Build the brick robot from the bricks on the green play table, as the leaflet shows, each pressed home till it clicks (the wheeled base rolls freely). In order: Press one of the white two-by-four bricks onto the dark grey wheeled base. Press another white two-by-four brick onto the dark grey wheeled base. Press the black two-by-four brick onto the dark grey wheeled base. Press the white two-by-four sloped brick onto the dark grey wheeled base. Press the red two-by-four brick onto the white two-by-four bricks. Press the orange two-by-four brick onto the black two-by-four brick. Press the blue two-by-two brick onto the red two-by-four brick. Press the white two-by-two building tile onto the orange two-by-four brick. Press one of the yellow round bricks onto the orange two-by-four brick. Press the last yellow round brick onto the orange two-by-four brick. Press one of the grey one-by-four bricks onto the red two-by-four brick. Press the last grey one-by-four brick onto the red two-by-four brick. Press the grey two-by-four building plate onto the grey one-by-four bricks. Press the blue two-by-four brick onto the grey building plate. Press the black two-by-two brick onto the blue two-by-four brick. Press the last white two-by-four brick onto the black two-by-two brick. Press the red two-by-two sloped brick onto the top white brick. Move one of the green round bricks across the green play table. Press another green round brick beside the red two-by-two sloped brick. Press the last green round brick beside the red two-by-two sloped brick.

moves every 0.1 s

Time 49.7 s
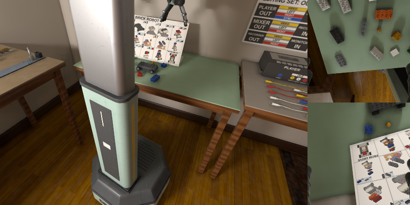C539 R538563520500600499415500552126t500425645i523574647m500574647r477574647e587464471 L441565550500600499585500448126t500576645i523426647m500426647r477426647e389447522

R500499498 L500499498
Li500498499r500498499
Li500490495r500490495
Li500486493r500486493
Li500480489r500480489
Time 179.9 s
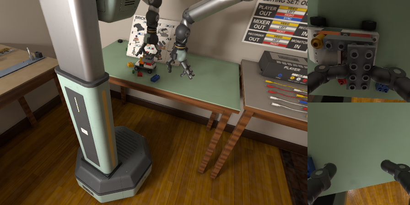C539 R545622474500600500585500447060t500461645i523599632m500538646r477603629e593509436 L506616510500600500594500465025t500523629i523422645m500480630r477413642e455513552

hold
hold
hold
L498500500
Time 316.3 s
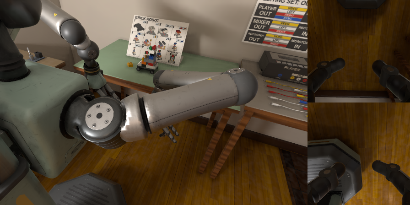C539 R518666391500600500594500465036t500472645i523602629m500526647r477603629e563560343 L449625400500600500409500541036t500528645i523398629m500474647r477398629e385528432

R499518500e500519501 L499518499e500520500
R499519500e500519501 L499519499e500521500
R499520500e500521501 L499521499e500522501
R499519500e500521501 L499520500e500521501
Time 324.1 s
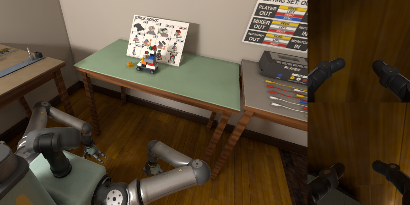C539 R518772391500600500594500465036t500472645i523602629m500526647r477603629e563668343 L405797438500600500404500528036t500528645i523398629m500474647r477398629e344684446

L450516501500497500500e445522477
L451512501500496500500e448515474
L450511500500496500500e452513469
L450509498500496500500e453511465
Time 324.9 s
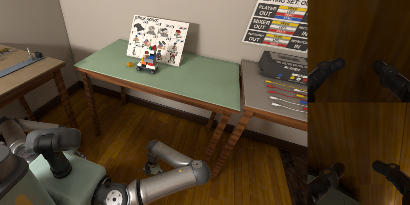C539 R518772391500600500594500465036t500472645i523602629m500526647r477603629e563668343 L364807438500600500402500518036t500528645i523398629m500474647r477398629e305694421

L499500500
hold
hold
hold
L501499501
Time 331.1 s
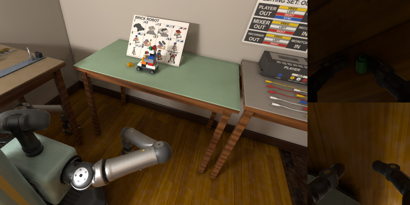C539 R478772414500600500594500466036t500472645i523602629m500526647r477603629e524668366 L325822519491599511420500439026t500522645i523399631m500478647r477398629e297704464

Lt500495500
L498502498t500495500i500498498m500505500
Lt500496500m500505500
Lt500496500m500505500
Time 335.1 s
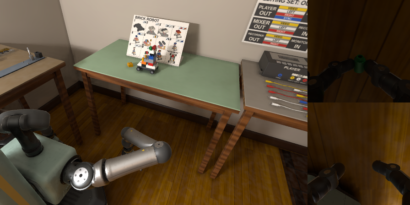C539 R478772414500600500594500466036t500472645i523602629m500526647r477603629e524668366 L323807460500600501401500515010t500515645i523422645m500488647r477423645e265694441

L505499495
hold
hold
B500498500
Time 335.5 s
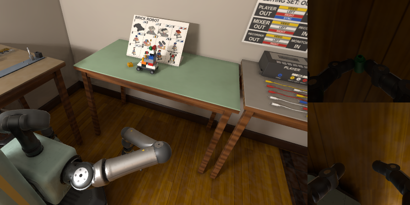C539 R478772414500600500594500466036t500472645i523602629m500526647r477603629e524668366 L324807458500600500401500517010t500515645i523422645m500488647r477423645e265694442

B499489500
B497474500
B496460499
B496450499
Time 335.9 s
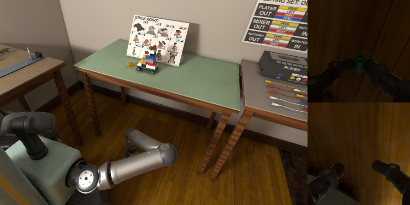C539 R487772409500600500594500466036t500472645i523602629m500526647r477603629e533668361 L333807454501600500401501516010t500515645i523422645m500488647r477423645e274694437

B495446499
B495448499
L500500500 B496454499
B497466499
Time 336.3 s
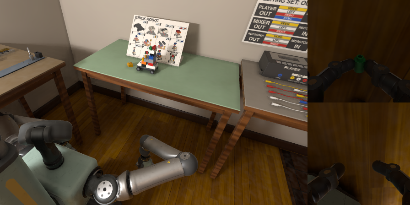C539 R506772400500600500594500466036t500472645i523602629m500526647r477603629e554668352 L352807446500600500401500517010t500515645i523422645m500488647r477423645e295694428

B498482500
L500500500500500500500 B500492496
B501488484
L500499500 B502474468
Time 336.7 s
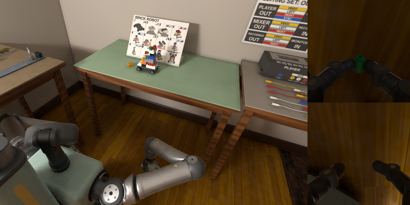C539 R514772396500600500594500465036t500472645i523602629m500526647r477603629e560668346 L361808443500600500402500518010t500515645i523422645m500488647r477423645e304694428

B502459453
B502449442
B501444436
B501442433
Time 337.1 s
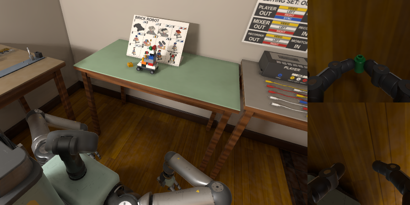C539 R545772370500600500586500449036t500472645i523602629m500526647r477603629e580668314 L402807444500600500406500535010t500515645i523422645m500488647r477423645e341694438

B501446436
B501452443
B501462455
B501475471
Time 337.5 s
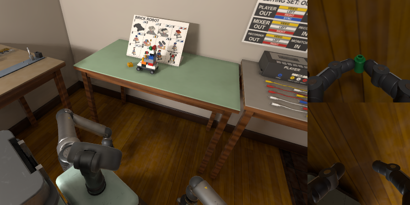C539 R569772340500600500576501435036t500472645i523602629m500526647r477603629e595669278 L441807437500600500414499551010t500515645i523422645m500488647r477423645e380694442

B501489487
hold
hold
hold
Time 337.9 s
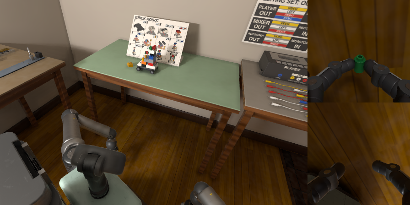C539 R572772335500600500574500433036t500472645i523602629m500526647r477603629e596668274 L446807435500600500415500553010t500515645i523422645m500488647r477423645e385694442

hold
hold
R500498500 L500498500
R500495500e500496500 L500495500e501496500
R500492500e500492501 L500491500e501492501
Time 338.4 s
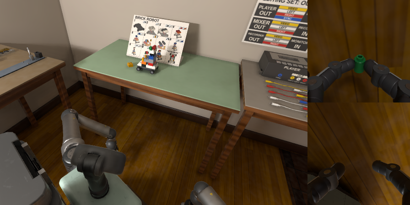C539 R572772336500600500574500433036t500472645i523602629m500526647r477603629e596668274 L446807435500600500415500553010t500515645i523422645m500488647r477423645e385693442

R500489500e500489501 L500489500e501489501
R500485500e500486500 L500486500e501487500
R500482500e500484500 L500482500e500484500
R500480499e500483499 L499479500e499482500
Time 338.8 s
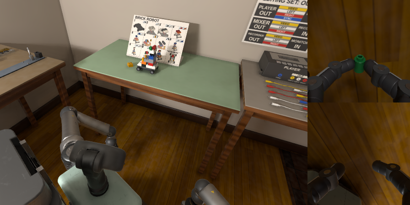C539 R572765336500600500574500433036t500472645i523602629m500526647r477603629e596662274 L446800435500600500415500553010t500515645i523422645m500488647r477423645e385687442

R500479499e500482499 L499478500e499482500
R500479500e500481500 L500480500e500482500
R500480500e500481501 L500481499e501482500
R500481500e500481501 L500481500e501482501
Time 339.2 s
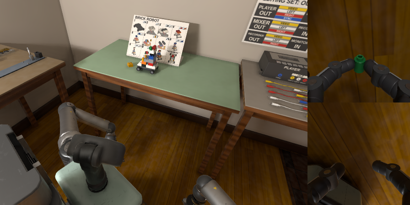C539 R572757336500600500574500433036t500472645i523602629m500526647r477603629e596653273 L446792435500600500415500553010t500515645i523422645m500488647r477423645e384679442

R500483499e500483501 L500482500e501483501
R499484499e501484501 L500483500e502484501
R499481500e501482501 L500481500e501482500
R500478500e500480501 L500479500e501480501
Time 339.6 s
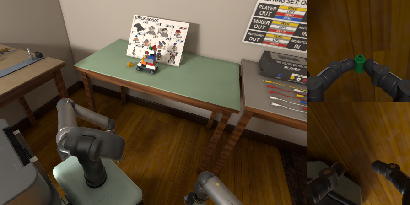C539 R572749335500600500574500433036t500472645i523602629m500526647r477603629e596646273 L446785435500600500415500553010t500515645i523422645m500488647r477423645e384671442

R500480500e500480500 L500480500e501480501
R500482499e500482500 L500481500e501482501
R500482499e500483500 L500482499e501483500
R500482500e501483501 L500483499e501483501
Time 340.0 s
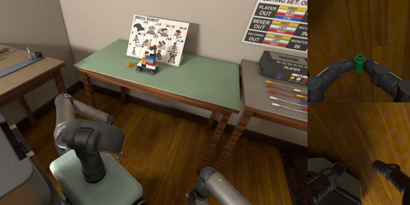C539 R572740335500600500574500433036t500472645i523602629m500526647r477603629e596637273 L446775435500600500415500553010t500515645i523422645m500488647r477423645e384663442

R500481500e501481501 L500480500e501481501
R500478500e500479501 L500477500e500479500
R500478500e500479501 L500478500e501480500
R499480500e500480501 L500480500e501480501
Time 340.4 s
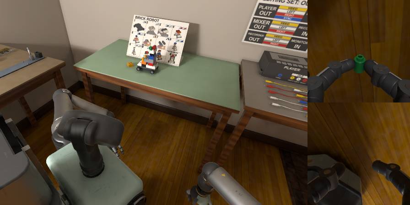C539 R572732336500600500574500433036t500472645i523602629m500526647r477603629e596629273 L446767435500600500415500553010t500515645i523422645m500488647r477423645e384654442

R499483499e500482501 L500482500e501482501
R500482499e500483500 L500481500e501483500
R500482500e500483500 L499482499e500482500
R500483500e500484501 L500484500e501484500
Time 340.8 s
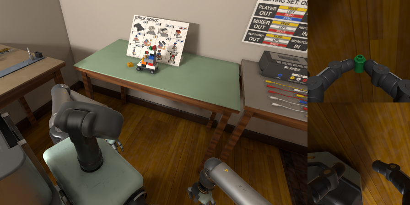C539 R572724336500600500574500433036t500472645i523602629m500526647r477603629e596621273 L446759435500600500415500553010t500515645i523422645m500488647r477423645e384646442

R500483499e501484501 L500484500e501484501
R500480499e501481501 L499480500e501481501
R500478500e500478501 L500477500e501479500
R500478500e500479501 L500478499e501479501
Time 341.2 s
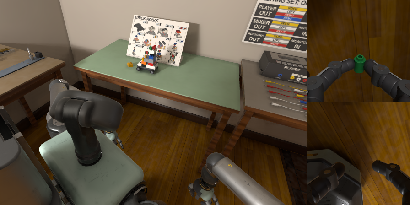C539 R572715336500600500574500433036t500472645i523602629m500526647r477603629e596612273 L446750435500600500415500553010t500515645i523422645m500488647r477423645e384638442

R500480499e500480501 L500480499e502480501
R500481499e500480501 L500480500e502481501
R499481500e500481501 L500481500e501481501
R499481500e500483501 L500481500e500483500
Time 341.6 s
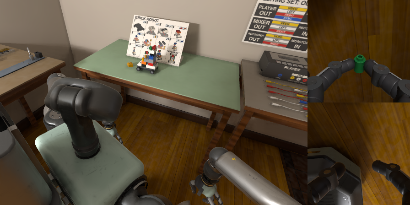C539 R572706336500600500574500433036t500472645i523602629m500526647r477603629e596604273 L446742435500600500415500553010t500515645i523422645m500488647r477423645e385629442

R500483500e501484501 L500483500e501484500
R500480499e500481500 L499480499e501481500
R500481499e500481500 L500480500e501481501
R500481499e500482501 L500481500e501482500
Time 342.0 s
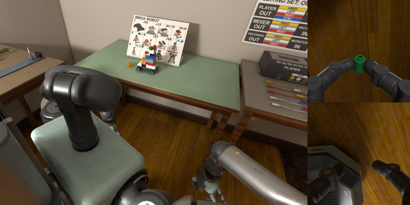C539 R572698336500600500574500433036t500472645i523602629m500526647r477603629e596596273 L446733435500600500415500553010t500515645i523422645m500488647r477423645e384621442

R500481500e500481501 L499481499e501481500
R500481500e500482501 L500481499e501482501
R499483499e501483501 L500483500e502484501
R499481499e501481501 L499481500e501481501
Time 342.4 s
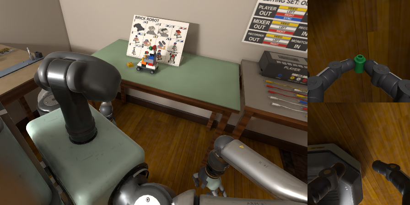C539 R572690336500600500574500433036t500472645i523602629m500526647r477603629e596588273 L446726435500600500415500553010t500515645i523422645m500488647r477423645e384613442

R500478500e500479501 L500477500e501479500
R500479499e500480500 L500479499e501481501
R500480499e500481501 L500480499e501481501
R500481500e500481501 L500481500e502481501
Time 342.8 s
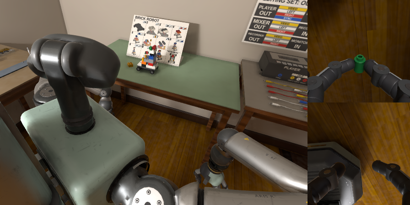C539 R572681335500600500574500433036t500472645i523602629m500526647r477603629e596579273 L446717435500600500415500553010t500515645i523422645m500488647r477423645e384605442

R500483500e500483501 L500482500e502483501
R499485499e501485501 L499485499e501486500
R499485499e501484502 L499485499e502484501
R500488499e501484503 L500488500e504484502
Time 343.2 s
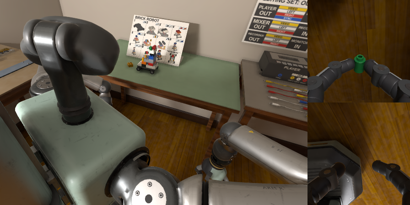C539 R572674336500600500574500433036t500472645i523602629m500526647r477603629e596572273 L446710435500600500415500553010t500515645i523422645m500488647r477423645e385597442

R500491499e501489502 L500491500e503489501
R500494500e501495501 L500494499e501494501
Re500499500
hold
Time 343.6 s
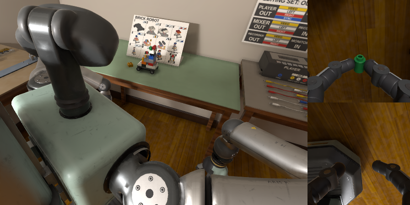C539 R572672336500600500574500433036t500472645i523602629m500526647r477603629e596569274 L446708435500600500415500553010t500515645i523422645m500488647r477423645e385594442

hold
hold
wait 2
R499497499e500497501 L499497500e502497501
R499494499e500494501 L499494500e502494501
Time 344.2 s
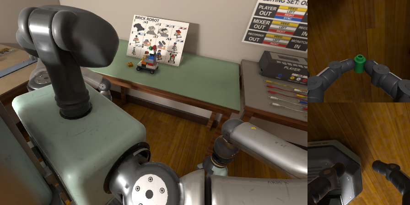C539 R572672336500600500574500433036t500472645i523602629m500526647r477603629e596568274 L446707435500600500415500553010t500515645i523422645m500488647r477423645e385594442

R500490500e500491501 L500490499e501491501
R500487500e501488501 L500487499e501488500
R500484499e501484501 L500483500e501484501
R500481499e500480501 L500480500e502481501
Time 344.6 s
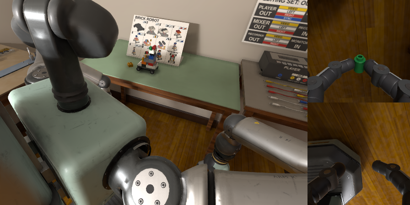C539 R572666336500600500574500433036t500472645i523602629m500526647r477603629e596563274 L446702435500600500415500553010t500515645i523422645m500488647r477423645e385588442

R500478499e500480500 L500478499e500481500
R499474500e500478499 L499475499e499479500
R499476499e500479500 L499476499e500479500
R500478499e500479500 L500477500e501479501
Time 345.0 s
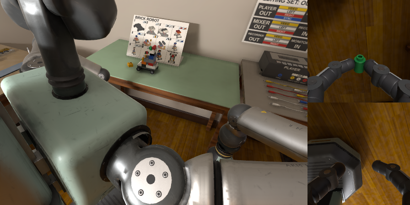C539 R572656336500600500574500433036t500472645i523602629m500526647r477603629e596554273 L446691435500600500415500553010t500515645i523422645m500488647r477423645e384579442

R500480499e500481501 L500479500e501481501
R500479500e500481501 L500480500e501481501
R500480499e500481501 L499481499e501482501
R500482499e500482501 L500481499e502482501
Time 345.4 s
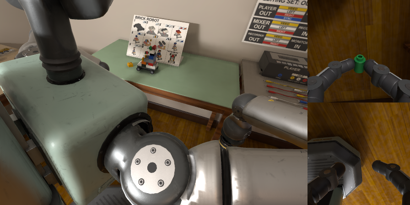C539 R572647336500600500574500433036t500472645i523602629m500526647r477603629e596545273 L446683435500600500415500553010t500515645i523422645m500488647r477423645e384571442

R500482499e500483501 L500482499e502483501
R499482499e500483501 L500482500e501483501
R499483500e501483501 L499483500e501483500
R500483500e501482502 L500482499e502483501
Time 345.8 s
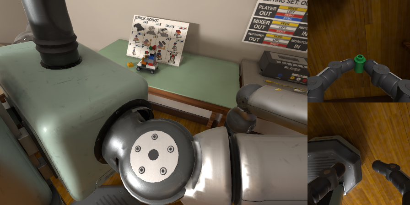C539 R572640336500600500574500433036t500472645i523602629m500526647r477603629e596537273 L446675436500600500415500553010t500515645i523422645m500488647r477423645e384563442

R500480499e500480501 L500480499e501481501
R500480499e500481501 L500480500e501481501
R499481499e500482501 L499481499e501482501
R499483499e500483501 L499482499e501483501
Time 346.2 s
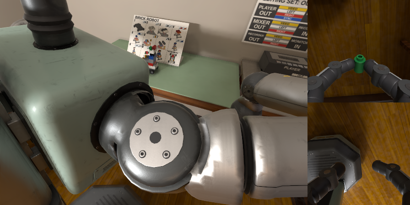C539 R572632336500600500574500433036t500472645i523602629m500526647r477603629e596529273 L446667435500600500415500553010t500515645i523422645m500488647r477423645e384555442

R500484499e501484501 L500483500e501484501
R500481499e501482501 L500481499e502482501
R500479499e500479501 L500479499e502479501
R499479499e500480501 L499480499e502480501
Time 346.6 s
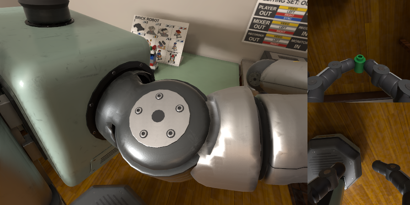C539 R572623336500600500574500433036t500472645i523602629m500526647r477603629e596521273 L446659435500600500415500553010t500515645i523422645m500488647r477423645e384546442

R499480499e500481501 L499480500e501481501
R500481499e500482501 L500480500e501482500
R500480500e500481501 L500480499e501482501
R500483499e500483501 L499483499e502483501
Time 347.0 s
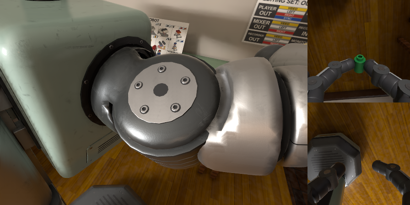C539 R572616336500600500574500433036t500472645i523602629m500526647r477603629e596513273 L446651435500600500415500553010t500515645i523422645m500488647r477423645e384538442

R499484499e501484502 L500484499e502484501
R499480499e501481501 L500480499e501481501
R500478499e500479501 L500478499e501479501
R500479499e500479501 L499479500e501480501
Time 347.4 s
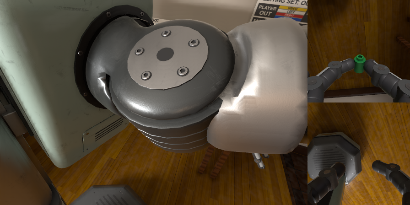C539 R572607336500600500574500433036t500472645i523602629m500526647r477603629e596504273 L446642435500600500415500553010t500515645i523422645m500488647r477423645e384530442

R500480499e500480501 L499480500e501481501
R500481500e500481501 L500480499e501481501
R499482500e500483501 L500481499e501482500
R499484499e501485501 L499484499e502485501
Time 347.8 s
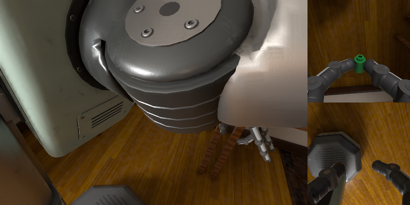C539 R572599336500600500574500433036t500472645i523602629m500526647r477603629e596496273 L446635436500600500415500553010t500515645i523422645m500488647r477423645e384522442

R499483499e501484501 L499484499e502484501
R500482499e500482501 L500482499e502483501
R500482499e500482501 L500482500e502483501
R499482499e500483501 L499482499e501483501
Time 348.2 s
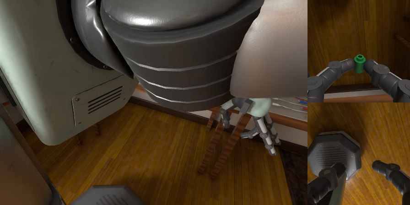C539 R572591336500600500574500433036t500472645i523602629m500526647r477603629e596489273 L446627436500600500415500553010t500515645i523422645m500488647r477423645e384514442

R499484499e501485501 L499484499e502485501
R500484499e501484501 L500484499e502484501
R500484499e501482502 L500483499e503483501
R500486499e501482503 L500485499e504482502
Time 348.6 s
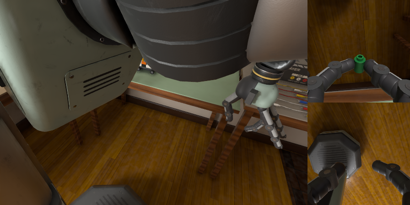C539 R572584336500600500574500433036t500472645i523602629m500526647r477603629e596481273 L446620435500600500415500553010t500515645i523422645m500488647r477423645e385507442

R500489499e501487503 L499489499e503486502
R499493499e501493501 L499493500e502493501
R499496499e500497501 L500496499
L500498499
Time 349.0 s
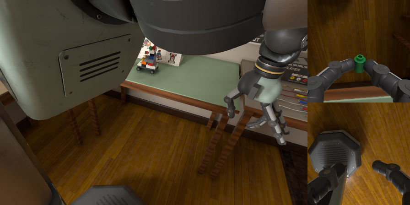C539 R572581336500600500574500433036t500472645i523602629m500526647r477603629e596478274 L446617435500600500415500553010t500515645i523422645m500488647r477423645e385503442

hold
hold
B501501500
B506504501
B513508503
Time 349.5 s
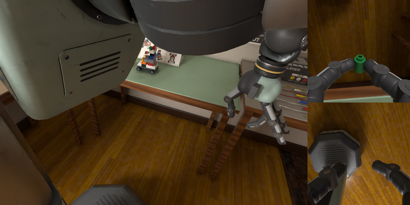C539 R572581336500600500574500433036t500472645i523602629m500526647r477603629e596478275 L446616436500600500415500552010t500515645i523422645m500488647r477423645e385503443

B521513506
B528518508
B535521509
B541525510
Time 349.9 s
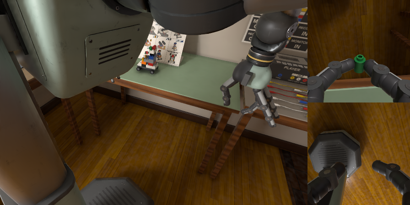C539 R573581350500600500576500434036t500472645i523602629m500526647r477603629e599478292 L446616447500600500414500551010t500515645i523422645m500488647r477423645e385503455

B547529512
B550532513
B554534514
B555535514
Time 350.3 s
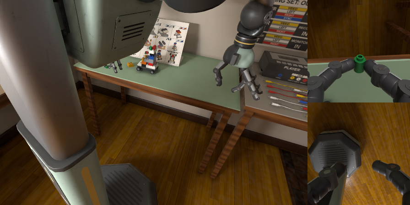C539 R576581379500600500578500437036t500472645i523602629m500526647r477603629e604478323 L445616471500600500412500548010t500515645i523422645m500488647r477423645e383503478

B557536515
B559537516
B558536515
B555535514
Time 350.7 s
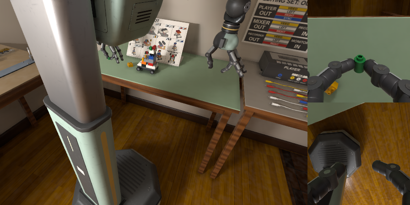C539 R578581418500600500581500441036t500472645i523602629m500526647r477603629e608477359 L442617504500600500410500543010t500515645i523422645m500488647r477423645e380503504

B553534514
B550531514
B544527512
B540525510
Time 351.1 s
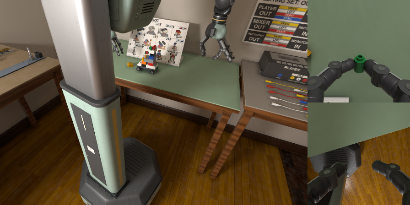C539 R577581449500600500583500445036t500472645i523602629m500526647r477603629e611477391 L438617529500600500408500539010t500515645i523422645m500488647r477423645e377503526

B533521508
B526516507
B519511505
B512507503
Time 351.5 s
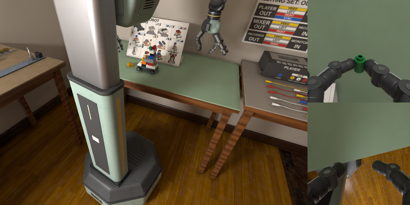C539 R577581466500600500585500447036t500472645i523602629m500526647r477603629e611477408 L436617543500600500407500537010t500515645i523422645m500488647r477423645e374503538

hold
hold
hold
hold
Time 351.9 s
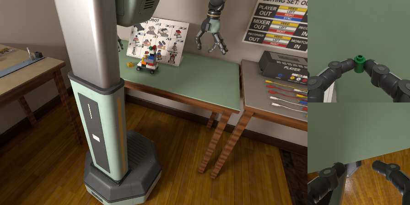C539 R577581466500600500585500447036t500472645i523602629m500526647r477603629e611477410 L436616543500600500407500537010t500515645i523422645m500488647r477423645e374503539

hold
hold
hold
hold
